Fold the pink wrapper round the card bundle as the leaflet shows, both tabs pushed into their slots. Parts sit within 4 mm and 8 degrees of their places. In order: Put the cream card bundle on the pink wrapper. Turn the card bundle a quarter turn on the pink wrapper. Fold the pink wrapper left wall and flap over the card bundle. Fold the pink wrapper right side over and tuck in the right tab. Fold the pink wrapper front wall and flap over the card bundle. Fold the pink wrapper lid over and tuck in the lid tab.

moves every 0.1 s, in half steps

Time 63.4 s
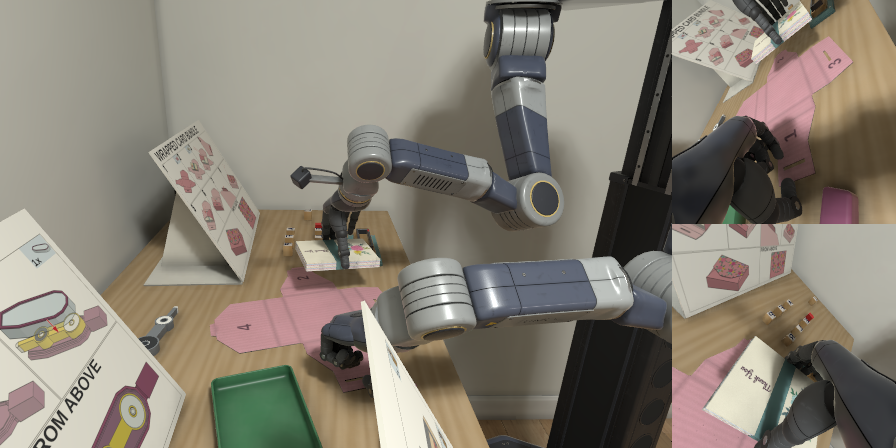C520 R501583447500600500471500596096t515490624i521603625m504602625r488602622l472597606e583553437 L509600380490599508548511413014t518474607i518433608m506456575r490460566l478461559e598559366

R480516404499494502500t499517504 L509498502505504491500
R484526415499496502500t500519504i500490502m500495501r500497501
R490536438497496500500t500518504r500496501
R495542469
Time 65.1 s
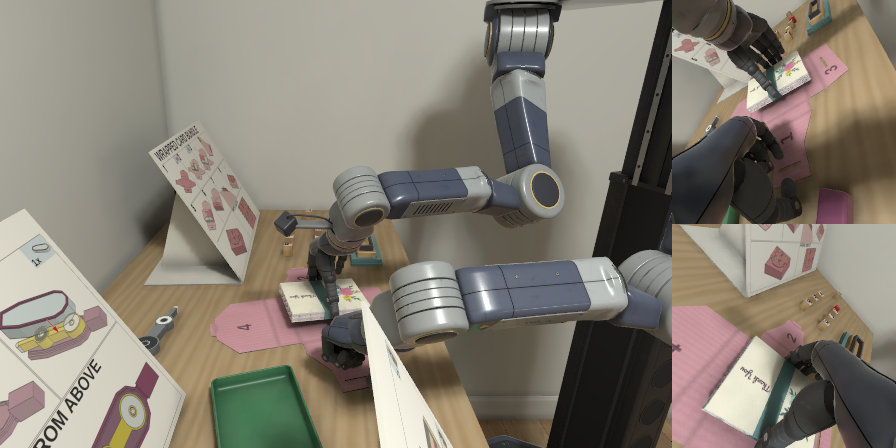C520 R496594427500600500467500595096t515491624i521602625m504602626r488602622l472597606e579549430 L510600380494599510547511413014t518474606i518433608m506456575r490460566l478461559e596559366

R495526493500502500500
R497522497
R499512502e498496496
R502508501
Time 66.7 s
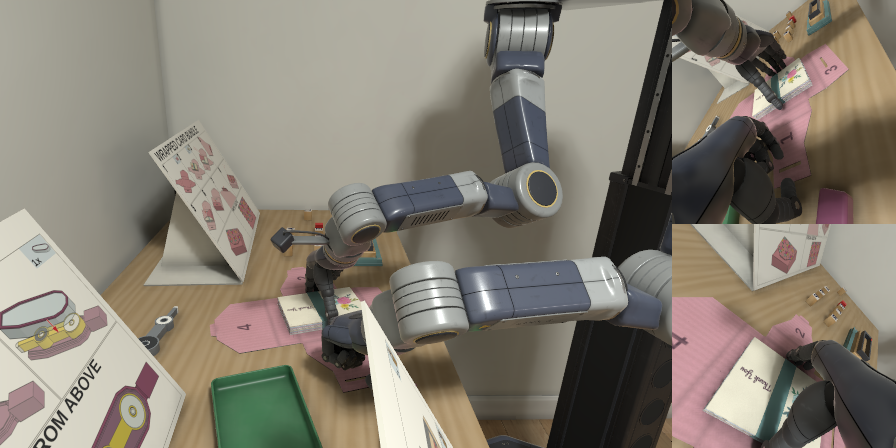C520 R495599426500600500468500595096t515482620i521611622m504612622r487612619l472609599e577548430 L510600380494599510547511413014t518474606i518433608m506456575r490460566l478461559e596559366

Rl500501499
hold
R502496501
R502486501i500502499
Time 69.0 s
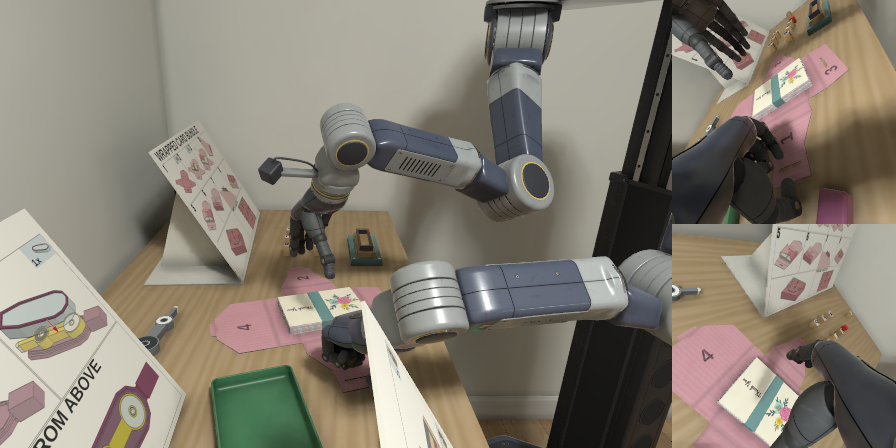C520 R490575420508599489452513587096t515479618i521611622m504615621r487616617l472613596e571544426 L510600380494599510547511413014t518474606i518433608m506456575r490460566l478461559e596559366

R469474468482462493500i501503497e458500512
R466468466481458494500i500503497e454500516
R466466466483452496500i500504497e451498521
R468462470483446498500i500504497e448498527
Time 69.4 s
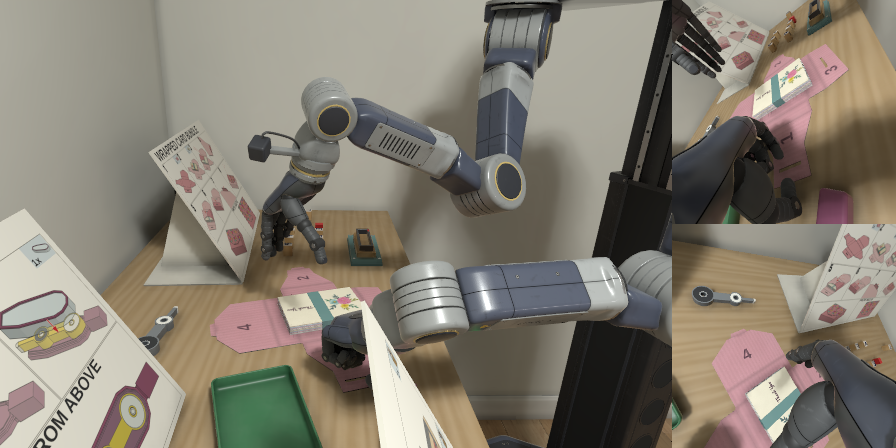C520 R483569412518597481428526565096t515479618i521611622m504615621r487616617l472613596e560544429 L510600380494599510547511413014t518474606i518433608m506456575r490460566l478461559e596559366

R468460473484440500500i500504497e447500531
R468458475489434504500i500504497e445500537
R469458481492430509500i500504497e444500544
R474462488495428512500i500504497e447500549
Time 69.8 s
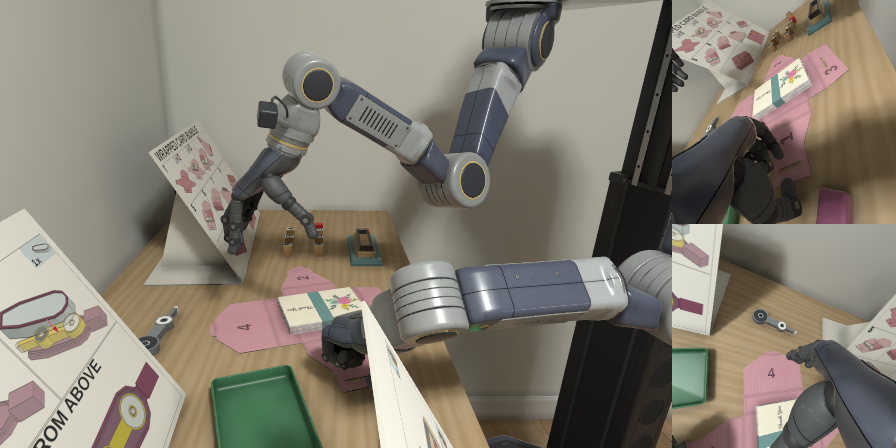C520 R475560406525596484406528520096t515479618i521611622m504615621r487616617l472613596e548544437 L510600380494599510547511413014t518474606i518433608m506456575r490460566l478461559e596559366

R481468492498426511500i500504497e450500555
R485476495501424514500i500504497e453498560
R492484501504424514500i501504497e457498566
R499492507505424512500i501504497e461498570
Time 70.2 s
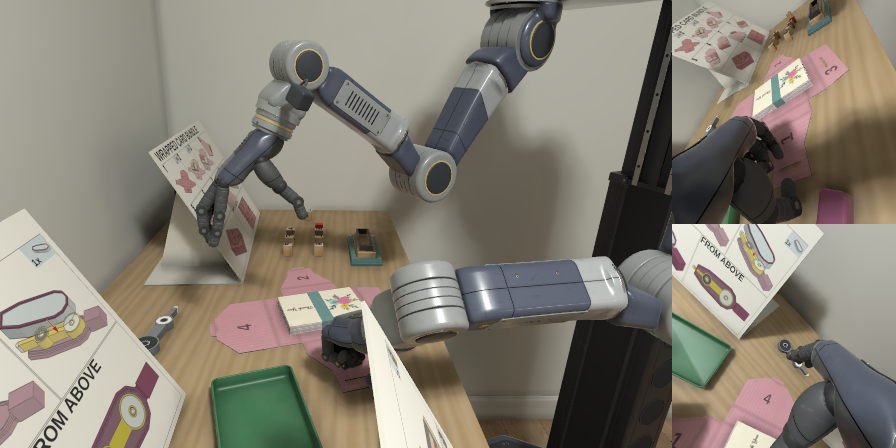C520 R471555405520598500408519465096t515479618i521611622m504615621r487616617l472613596e538544450 L510600380494599510547511413014t518474606i518433608m506456575r490460566l478461559e597559366

R505502512505426512500i501504497e467498572
R510510516505428512500i500504497e474498573
R514520520505430510500i500504497e480496572
R520526523503434508500i500504497e484494571
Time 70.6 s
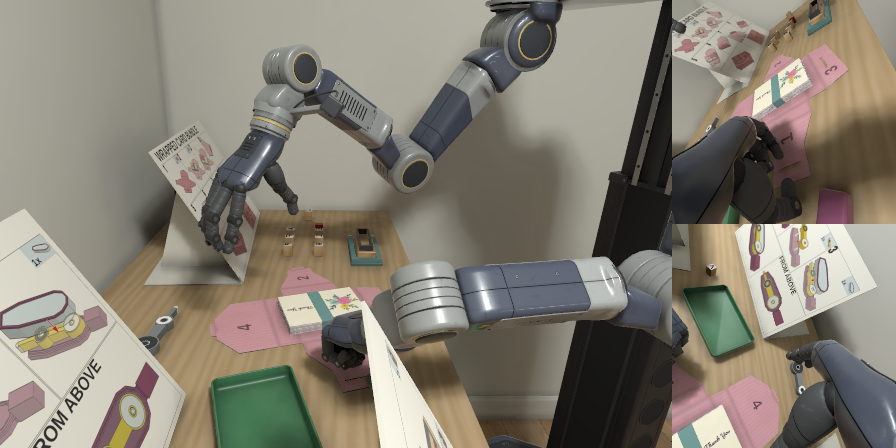C520 R473557409508599513440515422096t515479618i521611622m504615621r487616617l472613596e532543466 L510600380494599510547511413014t518474606i518433608m506456575r490460566l478461559e597559366

R526532525502438504500i500504497e490494570
R532536527500440503500i500504497e494494569
R533538529497444500500i500504497e499494565
R536538528497450497500i500504497e502494559
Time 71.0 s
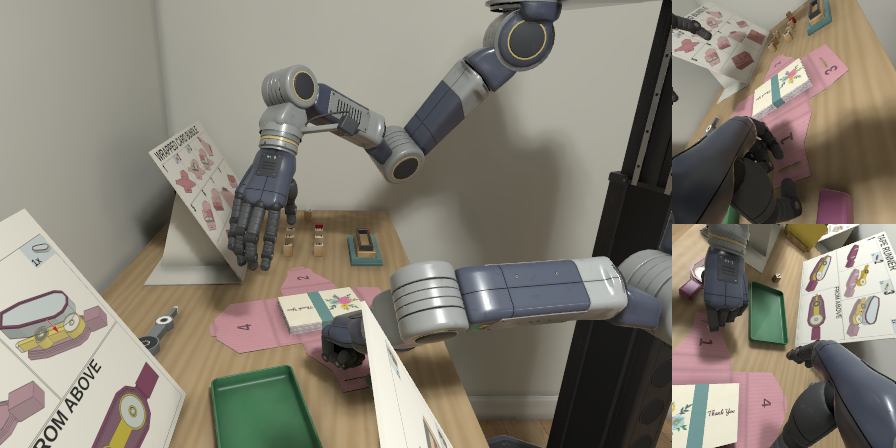C520 R478564414499599516476515404096t515479618i521611622m504615621r487616617l472613596e531542482 L510600380494599510547511413014t518474606i518433608m506456575r490460566l478461559e597559366

R536536528494456498500i500503497e504494556
R539534528493462496500i500503497e508494552
R539532525491468495500i501504497e511494546
R536528523490472494500i501504497e509494539
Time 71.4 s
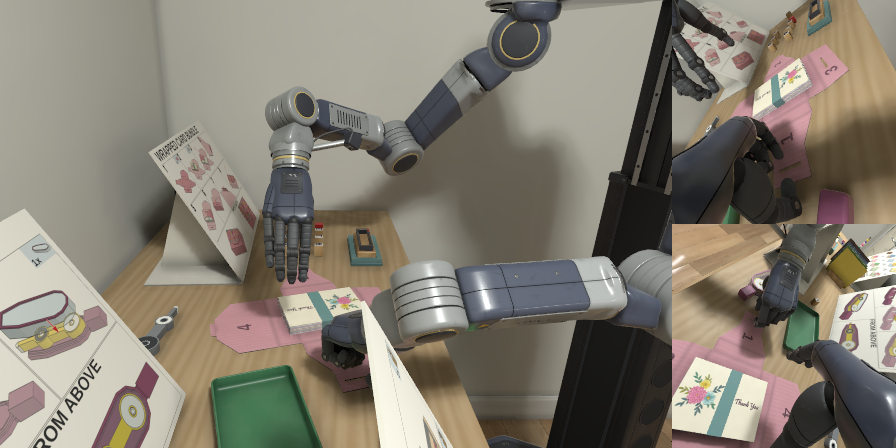C520 R486573421496599509511510401096t515479618i521611622m504615621r487616617l472613596e534541494 L510600380494599510547511413014t518474606i518433608m506456575r490460566l478461559e596559366

R533524520490476494500i501504497e508494533
R530520518491480495500i500504497e508494528
R525516514493484496500i500504497e506496521
R521510510494490498500i500504497e505496515
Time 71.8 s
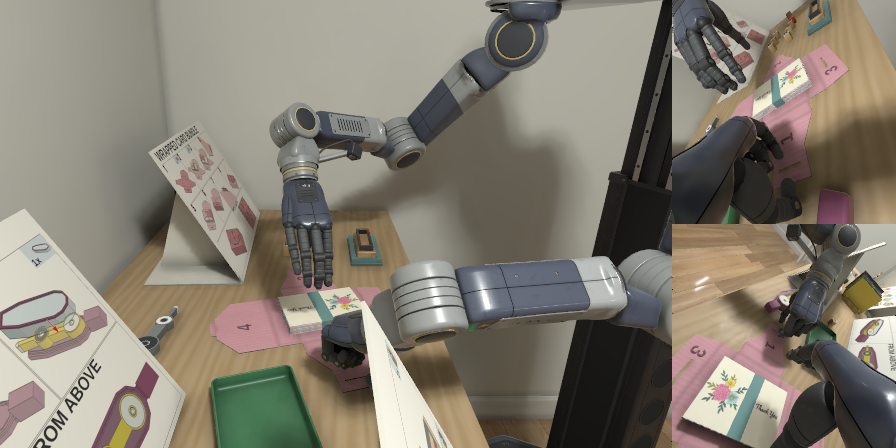C520 R492578424499600503526503404096t515479618i521611622m504615621r487616617l472613596e536541501 L510600380494599510547511413014t518474606i518433608m506456575r490460566l478461559e596559366

R516506506497494497500i500504497e502496510
R510504503498496499500i500504497
Ri500504497
Ri500504497
